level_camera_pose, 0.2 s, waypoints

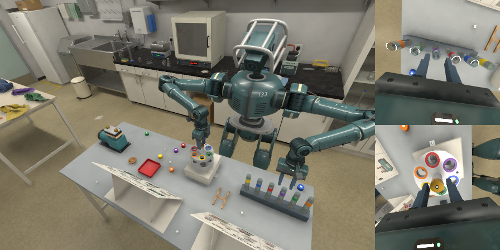R 20 714 713, -1 100 -1, 53 1 85, 41. L 384 761 477, -8 98 -15, -87 0 50, 36. Base. Camera 943, -5 63 78, 100 8 0
R505678428499600499553501585041 L596690369492598485413500550036 B500500500

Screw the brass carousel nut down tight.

R505678428499600500511500599041 L596690369492599485413500550036
